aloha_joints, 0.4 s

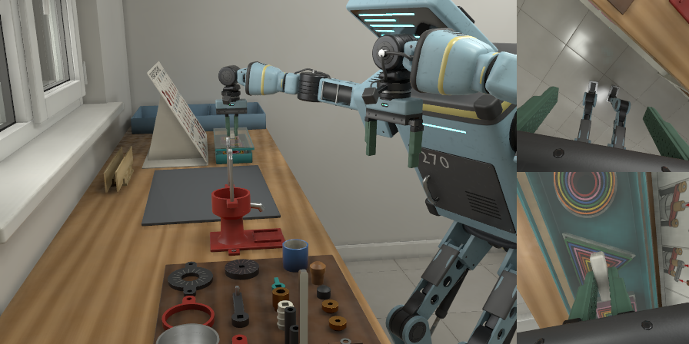R joints 4 94 33 39 88 -96 -114, 292 -835 925, 0 0 -100, 90 -43 0, 16. L joints 145 30 -85 109 115 -98 82, 421 99 1051, 0 0 -100, 0 -100 0, 110. Torso joints 347. Base. Camera 1206 879 1328, -49 -83 -28, -86 52 -2
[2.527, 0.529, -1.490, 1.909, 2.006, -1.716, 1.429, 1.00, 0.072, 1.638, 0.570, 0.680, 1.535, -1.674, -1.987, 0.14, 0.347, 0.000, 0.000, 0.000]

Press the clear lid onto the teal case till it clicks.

[2.526, 0.530, -1.491, 1.908, 2.005, -1.716, 1.427, 1.00, -0.198, 1.754, 0.534, 0.509, 1.817, -1.623, -2.068, 0.09, 0.347, 0.000, 0.000, 0.000]
